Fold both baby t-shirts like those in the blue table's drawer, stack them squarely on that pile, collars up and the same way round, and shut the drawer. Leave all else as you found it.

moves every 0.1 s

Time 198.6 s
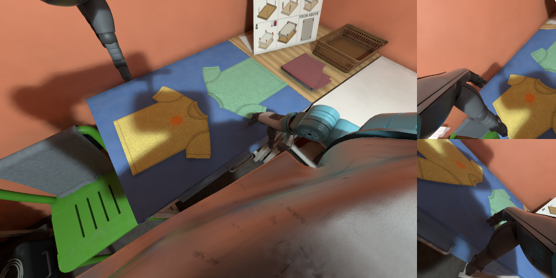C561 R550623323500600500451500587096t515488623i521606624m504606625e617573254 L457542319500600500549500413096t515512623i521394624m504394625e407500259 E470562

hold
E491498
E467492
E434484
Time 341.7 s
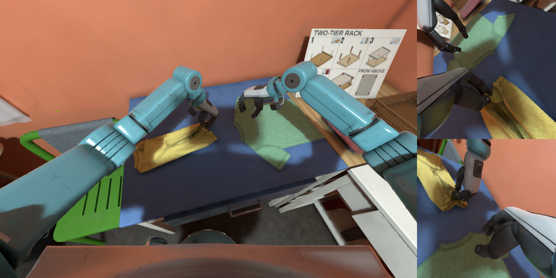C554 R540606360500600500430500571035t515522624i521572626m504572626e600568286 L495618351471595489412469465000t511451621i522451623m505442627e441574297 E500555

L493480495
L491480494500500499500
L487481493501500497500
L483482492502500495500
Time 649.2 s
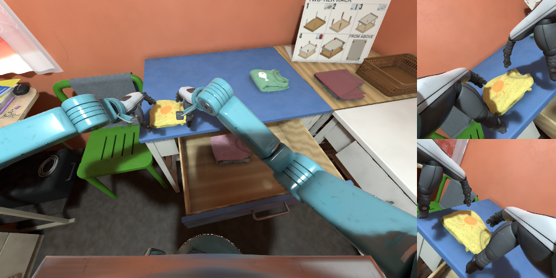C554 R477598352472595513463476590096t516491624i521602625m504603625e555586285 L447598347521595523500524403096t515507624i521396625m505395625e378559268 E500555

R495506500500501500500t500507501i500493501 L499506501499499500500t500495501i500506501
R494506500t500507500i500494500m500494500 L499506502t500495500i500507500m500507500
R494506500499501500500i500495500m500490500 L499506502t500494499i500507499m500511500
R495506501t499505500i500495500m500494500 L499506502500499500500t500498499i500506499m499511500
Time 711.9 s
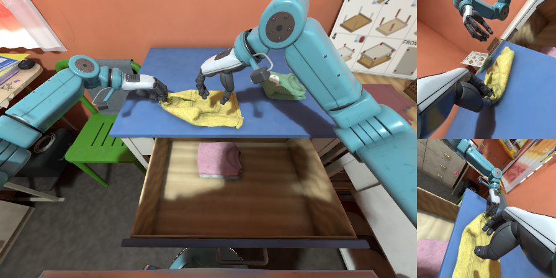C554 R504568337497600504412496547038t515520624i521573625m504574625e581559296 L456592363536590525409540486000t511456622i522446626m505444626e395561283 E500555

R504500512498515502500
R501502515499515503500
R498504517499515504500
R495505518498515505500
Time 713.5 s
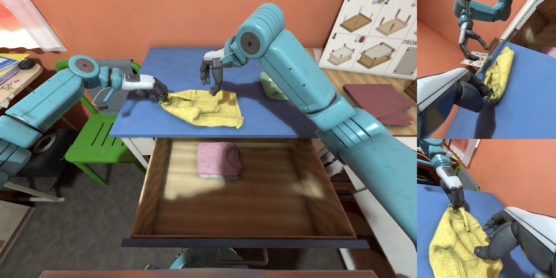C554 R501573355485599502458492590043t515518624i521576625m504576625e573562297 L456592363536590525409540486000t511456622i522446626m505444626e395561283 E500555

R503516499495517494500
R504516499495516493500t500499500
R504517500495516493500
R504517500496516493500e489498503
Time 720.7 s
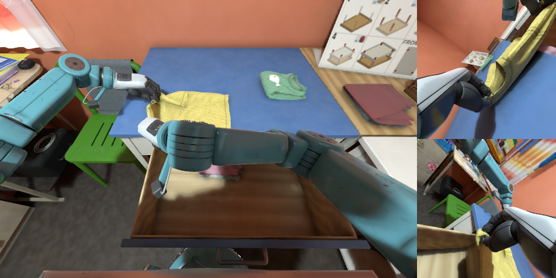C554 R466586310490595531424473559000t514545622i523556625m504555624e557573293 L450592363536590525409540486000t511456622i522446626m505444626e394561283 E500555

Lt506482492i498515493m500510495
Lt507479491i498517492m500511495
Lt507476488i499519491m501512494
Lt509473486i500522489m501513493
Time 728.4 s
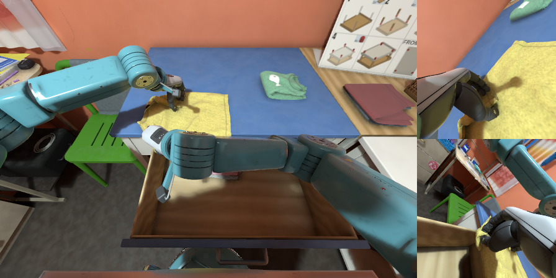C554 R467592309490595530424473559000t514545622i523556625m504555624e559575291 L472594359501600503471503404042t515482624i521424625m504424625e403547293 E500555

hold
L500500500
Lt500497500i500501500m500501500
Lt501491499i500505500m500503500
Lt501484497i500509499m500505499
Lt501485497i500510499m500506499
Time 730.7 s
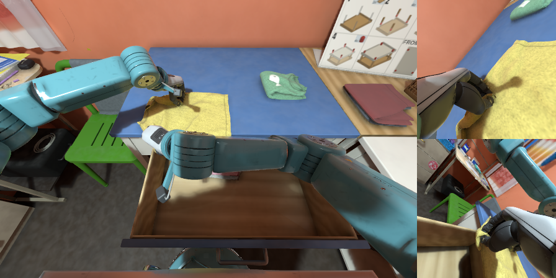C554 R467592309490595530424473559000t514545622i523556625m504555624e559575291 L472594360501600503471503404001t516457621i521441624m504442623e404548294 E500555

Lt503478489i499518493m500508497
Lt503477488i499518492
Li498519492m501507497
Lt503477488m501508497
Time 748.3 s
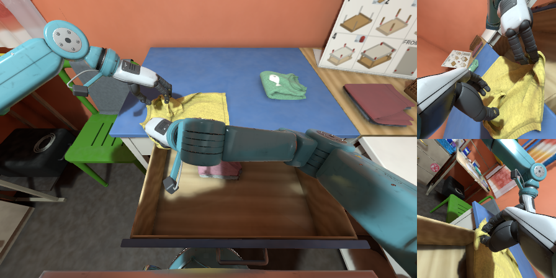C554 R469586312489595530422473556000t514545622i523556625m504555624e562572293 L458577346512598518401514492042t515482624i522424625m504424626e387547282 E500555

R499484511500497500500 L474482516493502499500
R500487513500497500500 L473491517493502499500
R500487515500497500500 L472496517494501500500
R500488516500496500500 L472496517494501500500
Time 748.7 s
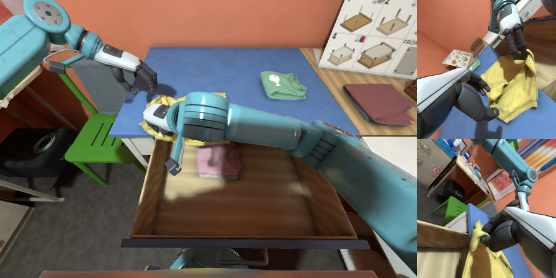C554 R469581317487595529419473552000t514545622i523556625m504555624e563568295 L447573352514599508401514493042t515482624i522424625m504424626e391544286 E500555

R501487516500497500500 L472496518494502500500
R501489514500497500500 L474496517494502500500
R501493509 L483498510
R500497503
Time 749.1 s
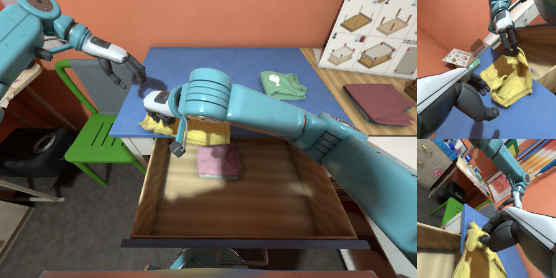C554 R469577322487595529417473550000t514545622i523556625m504555624e564564297 L438572357515599501401515495042t515482624i522424625m504424626e398541291 E500555

L499500501
hold
hold
R500499511501498499500
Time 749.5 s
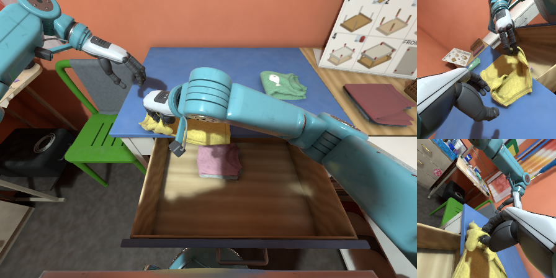C554 R469577322487595529417473549000t514545622i523556625m504555624e564564297 L438572358514599501401514495042t515482624i522424625m504424626e398541291 E500555

R500498521501496498500e502488505
R500496527501496497500
R500497526501496497500
R500501525501495498500
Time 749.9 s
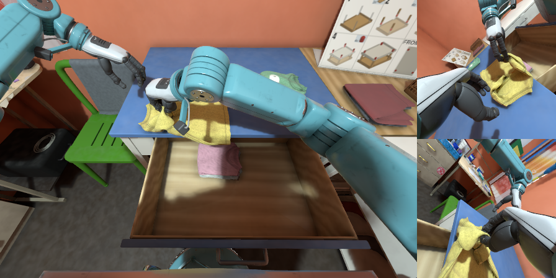C554 R469576333489595530413476544000t514545622i523556625m504555624e564560299 L438572358514599501401514495042t515482624i522424625m504424626e398541291 E500555

R500505524502495498500
R501507524502495499500
R500508523502495499500
R501511521503496499500
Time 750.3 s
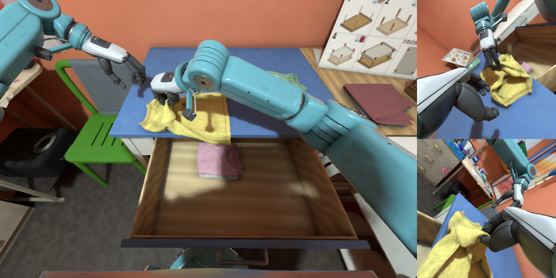C554 R470579343489594531410477537000t514545622i523556625m504555624e564558299 L438572358514599501401514494042t515482624i522424625m504424626e398541291 E500555

R500514517503496499500
R500516515502496499500
R500515514502497499500
R500514511502497500500
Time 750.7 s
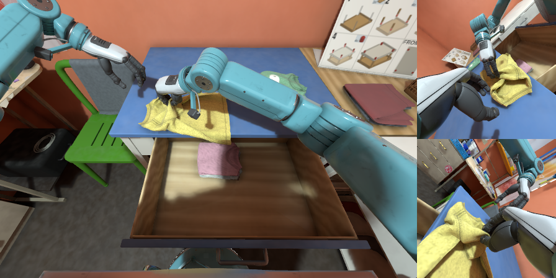C554 R470584349488594533408477532000t514545622i523556625m504555624e563559299 L438572358514599501401514494042t515482624i522424625m504424626e398541291 E500555

R500512507501497500500
R500511505500498500500
R500511504500498500500
hold
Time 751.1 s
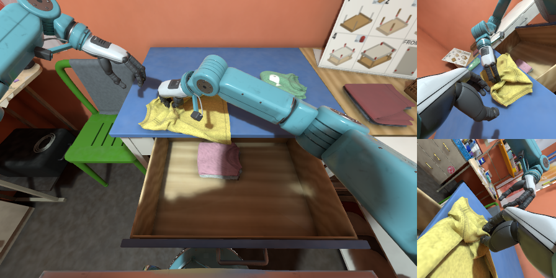C554 R470589351487593534407477528000t514545622i523556625m504555624e562561298 L438572358514599501401514495042t515482624i522424625m504424626e398541291 E500555

hold
R500500500
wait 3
R500501502499500498500
R500502503499501497500t505526487
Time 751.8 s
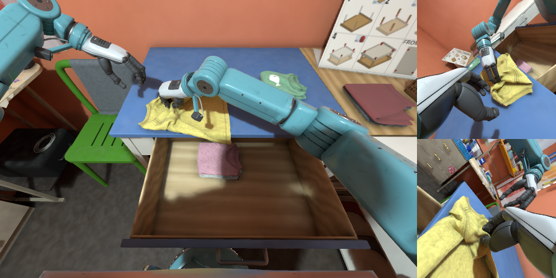C554 R470590351488593533407478528000t514545622i523556625m504555624e562561298 L438572358514599501401514495042t515482624i522424625m504424626e398541291 E500555

R499502502499501498500t503515493i497487494m500497498
Rt502495500i498502498m500507500
R500500500t501480502i499513500m500514501
Rt502477503i500514500m500515501
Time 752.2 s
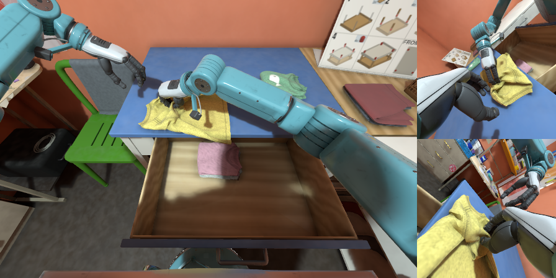C554 R470590352490594533407480529001t514543621i521558624m504559624e561560298 L438572358514599501401514495042t515482624i522424625m504424626e398541291 E500555

Rt501481502i500512501m500510501
Rt500493501i500505501m500503501
Ri500501500
R500499500t500499500i500501500m500501500
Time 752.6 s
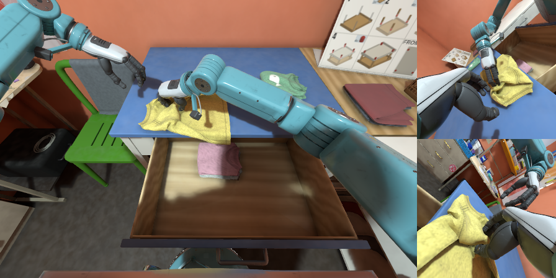C554 R470590352490594533407480529034t515522624i521572626m504571626e561560298 L438572358514599501401514495042t515482624i522424625m504424626e398541291 E500555

R500495502t500498500i500502500m500503500
R501489505
R501486506m500502500
R503486505500501500500t500498500i500502500m500502500
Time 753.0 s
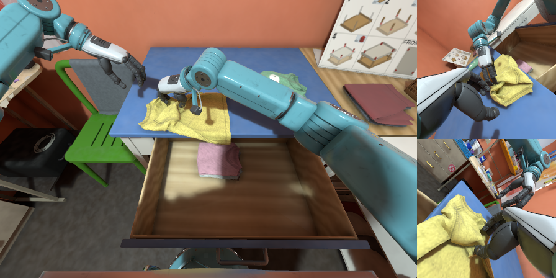C554 R470587354490594533407480529038t515520624i521573626m504574626e560558299 L438572358514599501401514495042t515482624i522424625m504424626e398541291 E500555

R509485499499505502500t500498500i500502500
R517483493497510505500t500498500i500502500
R521483489497513507500e526503497
R521483488497514508500
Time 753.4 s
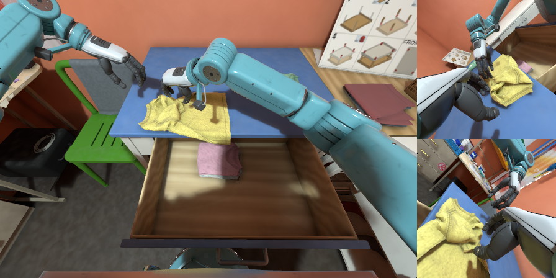C554 R476580351488594531412475541042t515518624i521575626m504575626e567558299 L438572358514599501401514495042t515482624i522424625m504424626e398541291 E500555

R521483488496514508500
R522485487496513507500t500498500i500502500m500502500
R524493482500513508500m500503500
R526501476503514509500t500498500
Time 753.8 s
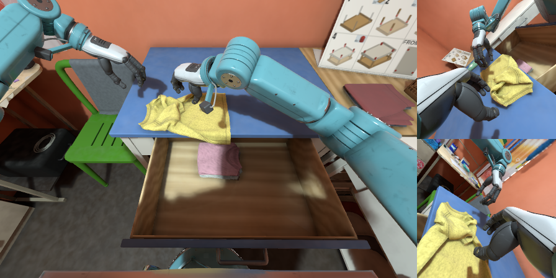C554 R485574345483593531425467558045t515517624i521577626m504577626e577562296 L438572358514599501401514495042t515482624i522424625m504424626e398541291 E500555

R527505473504514510500
R527505473505513510500
R527506473505513510500
R527506473505514510500
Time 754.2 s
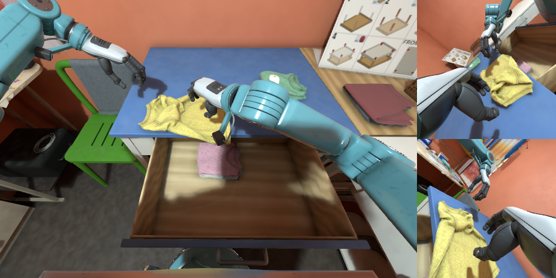C554 R496576334477588542444453568047t515516624i521577626m504578626e588573286 L438572358514599501401514495042t515482624i522424625m504424626e398541291 E500555

R527506474504514510500
R526507474504513509500t500498500i500502500m500502500e518522470
R521511476505511506500e513520471
R515517479505509503500t500498500i500502500e508520472
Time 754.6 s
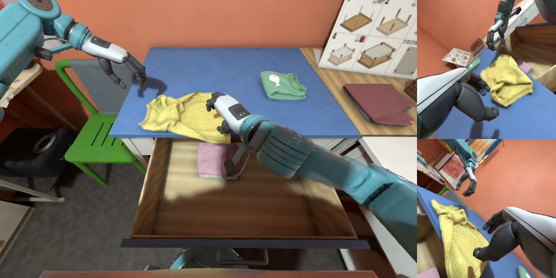C554 R506579324474581552463442573049t515515624i521579626m504580626e595583273 L438572358514599501401514495042t515482624i522424625m504424626e398541291 E500555

R511520481505509502500e504520472
R511520481505509502500e504519471
R511519480505508502500
R510518481505507502500
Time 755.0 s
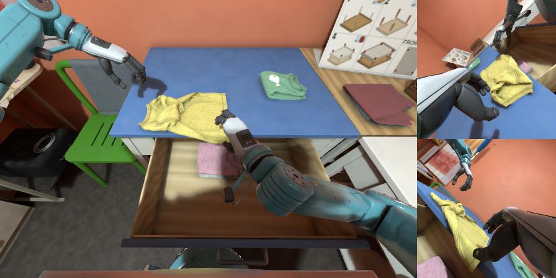C554 R511586316478576561475436572051t515514624i521580626m504580626e597591261 L438572358514599501401514495042t515482624i522424625m504424626e398541291 E500555

R506511488504505501500
hold
R500500500500500500500
hold
hold
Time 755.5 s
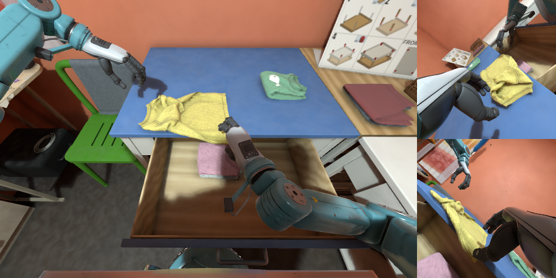C554 R512588314479575563478433571051t515514624i521580626m504580626e597593257 L438572358514599501401514494042t515482624i522424625m504424626e398541291 E500555

R500501500
hold
Re501497504
Re505489515
Re508480524
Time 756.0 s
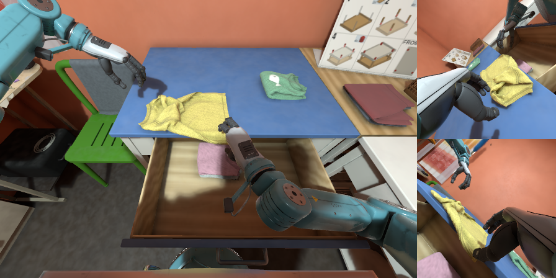C554 R512589314479575563478433571051t515514624i521580626m504580626e598591259 L438572358514599501401514495042t515482624i522424625m504424626e398541291 E500555

Re507476528
Re506474528
R500500500e504473527
Re502473526
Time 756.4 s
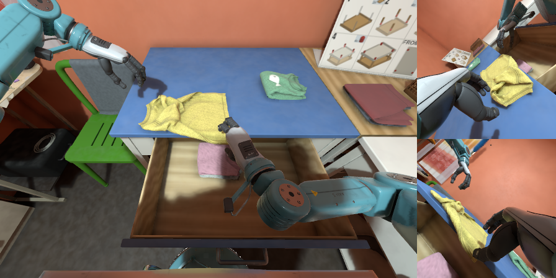C554 R512589314479574563478433571051t515514624i521580626m504580626e601581270 L438572358514599501401514495042t515482624i522424625m504424626e398541291 E500555

Re500473526
Re498472525
Re496471524
Re494470523
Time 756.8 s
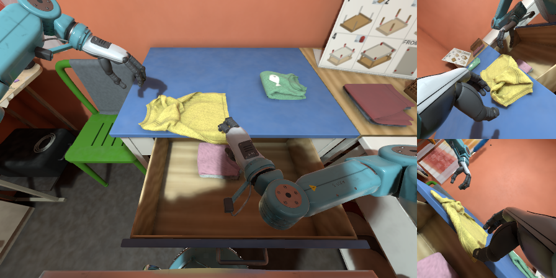C554 R512589314479574563478433571051t515514624i521580626m504580626e600569281 L438572358514599501401514495042t515482624i522424625m504424626e398541291 E500555

Re494477518
hold
hold
hold
hold
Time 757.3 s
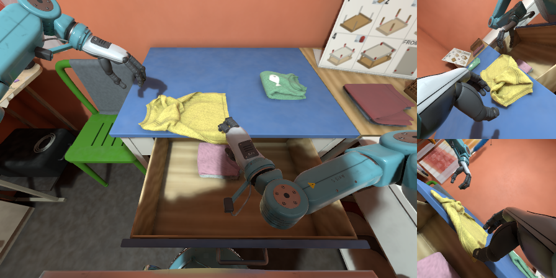C554 R512588314479575563478433571051t515514624i521580626m504580626e599564285 L438572358514599501401514495042t515482624i522424625m504424626e398541291 E500555

R500500500
R500502501t500497500i500503500m500503500
R499509503501501500500t500492500i500508500m500508500
R498515504502502500500
R498518505502502500500e494509499
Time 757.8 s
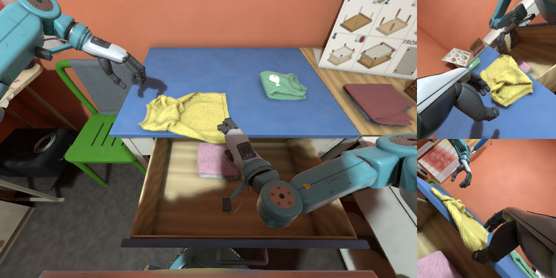C554 R512591315480574564478433571061t515509624i521585626m504585626e598566284 L438572358514599501401514495042t515482624i522424625m504424626e398541291 E500555

R498517505501502500500e494507500
R498518505501502500500i500501500e494508499
R498516507502502501500
R498509513
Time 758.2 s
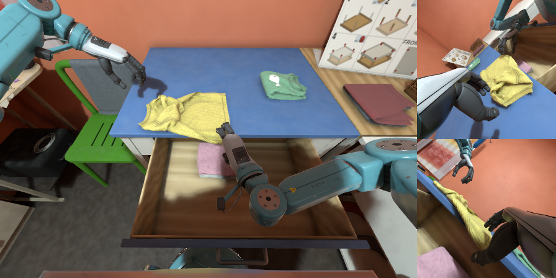C554 R511599318482572567481431570067t515506624i521588626m504588626e596569284 L438572358514599501401514495042t515482624i522424625m504424626e398541291 E500555

R499503518500500500500
R499501520
R499500518
R500500511e499494504
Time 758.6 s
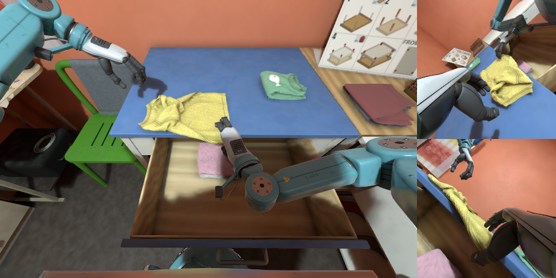C554 R511600325482572567481431570067t515506624i521588626m504588626e596568285 L438572358514599501401514494042t515482624i522424625m504424626e398541291 E500555

hold
R500500500
hold
Rt500501500m500499500
R500500502i500499500
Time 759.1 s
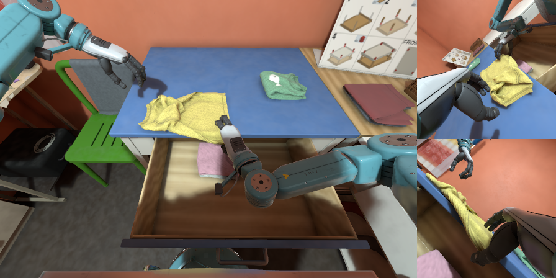C554 R511600326482572567481431570067t515506624i521588626m504588626e596566286 L438572358514599501401514495042t515482624i522424625m504424626e398541291 E500555

R500500506
R501499505t500505500i500496500m500495500
R501497501i500495500
R501495497t500505500m500495499
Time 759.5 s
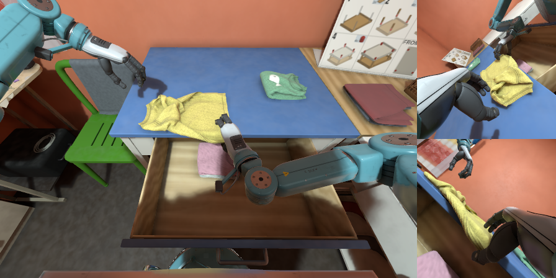C554 R511599327482572567481431570061t515509624i521585626m504585626e596566286 L438572358514599501401514495042t515482624i522424625m504424626e398541291 E500555

R501495497t500505500i500495500m500494499
R501496496t500510500i500490500m500495500
R501496496t500510500i500489500m500494500
R501495495t500510500i500489500m500491500
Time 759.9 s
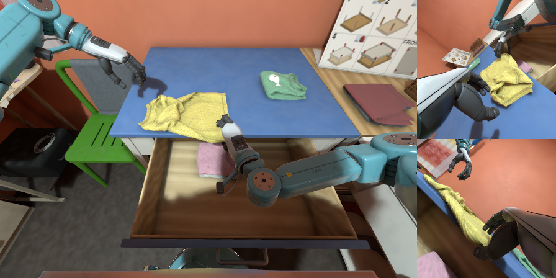C554 R511597326482572567481431570042t515519624i521574626m504577625e597566285 L438572358514599501401514494042t515482624i522424625m504424626e398541291 E500555

R501495495t500503500m500494500
R501496495t500506500i500494500m500491500
R501498495t500504500i500494500m500495500
R501499496t500504500i500495500m500495500
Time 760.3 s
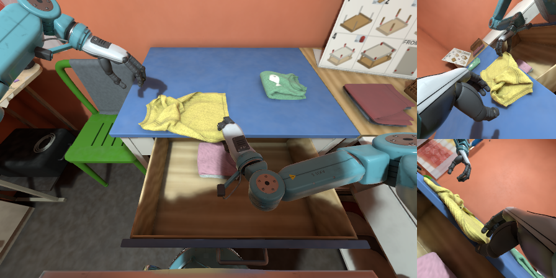C554 R512596324482572567481431570026t515526625i521566626m504567625e597566285 L438572358514599501401514494042t515482624i522424625m504424626e398541291 E500555

Rt500505500m500495500
Rt500505500
Rt500505499i500495499m500499500
Rt500501500i500499500m500499500
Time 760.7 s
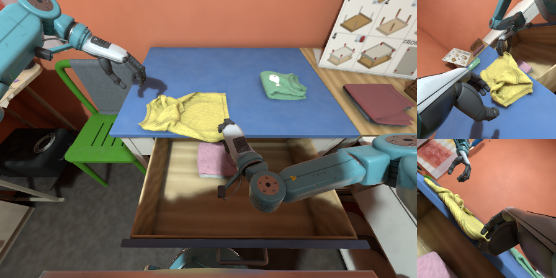C554 R512595323482572567481431570015t515531624i521560625m504563625e597566285 L438572358514599501401514495042t515482624i522424625m504424626e398541291 E500555

Rt500504500i500495500m500495500
Ri500496500
Rt500505500i500494500m500495500
Rt500505500i500494500m500495500
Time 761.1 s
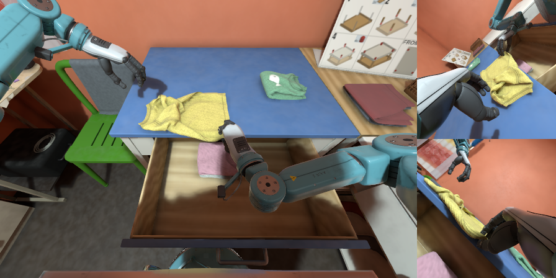C554 R512595323482572567481431570006t515535624i521556626m504557625e597566285 L438572358514599501401514495042t515482624i522424625m504424626e398541291 E500555

Rt500505500i500495500m500495500
Rt500505500i500494499m500494500
Rt500505500i500494499m500494500
Rt500507499i500494498m500494499
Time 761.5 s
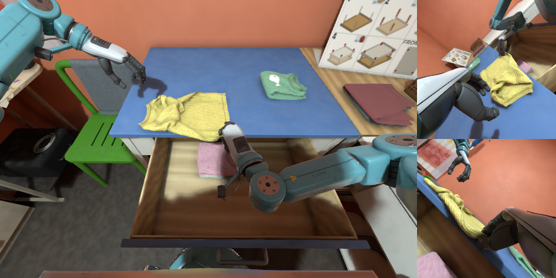C554 R512595323482572567481431570000t516537626i522552626m504552627e597566285 L438572358514599501401514495042t515482624i522424625m504424626e398541291 E500555

Rt500510497i499493498m501496498
Rt502524491i498485494m501491495
Rt504536483i497477489m501487493
Rt504539480i496475487m501486492
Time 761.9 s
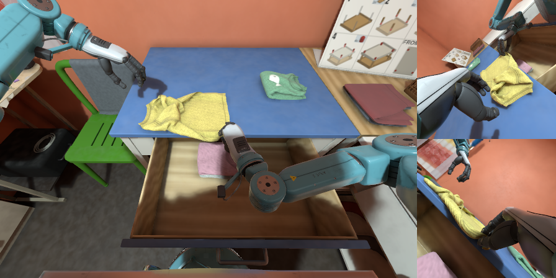C554 R512595323482572567481431569000t515539625i522551626m502550625e597566285 L438572358514599501401514495042t515482624i522424625m504424626e398541291 E500555

Rt504539480i495475487m502487493
Rm503488493
hold
hold
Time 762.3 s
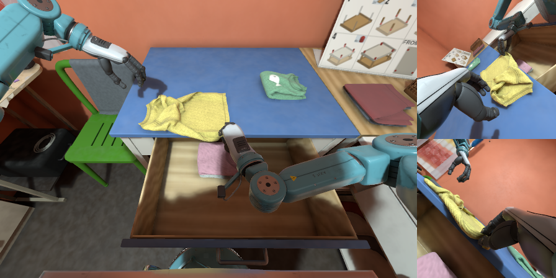C554 R512595323482572567481431569000t515539625i522551626m503549625e597566285 L438572358514599501401514495042t515482624i522424625m504424626e398541291 E500555

hold
R500496502495501499500
R500489503489502497500e497485509
R500484503485502496500e496479512
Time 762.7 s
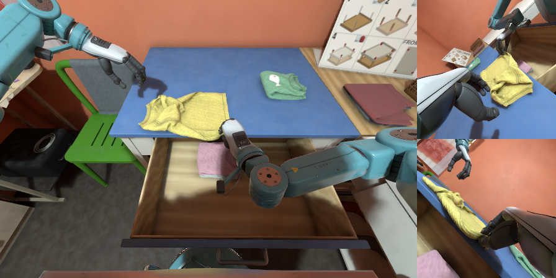C554 R512593324485579560480438576000t514540625i522551626m503548625e597563287 L438572358514599501401514495042t515482624i522424625m504424626e398541291 E500555

R499483502484502496500e495478512
R499488501488502497500
R499494500
hold
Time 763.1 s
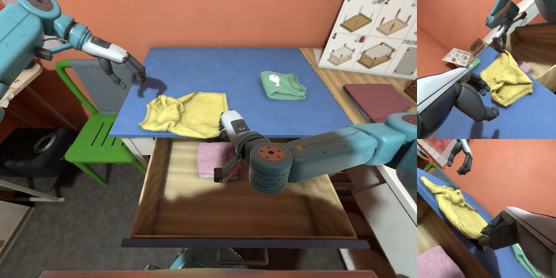C554 R512589324488587549480450584000t514540625i522551626m503549625e595557290 L438572358514599501401514494042t515482624i522424625m504424626e398541291 E500555

hold
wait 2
R501497504494500498500
R501495508488501497500
R500493510486502497500
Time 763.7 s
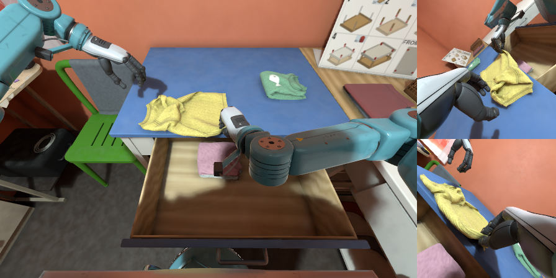C554 R512588325491590542480457588000t514540625i522551626m503549625e595555291 L438572358514599501401514495042t515482624i522424625m504424626e398541291 E500555

R500494509486502497500
R500494509486501497500
R500494509486501497500
R500497510485502497500
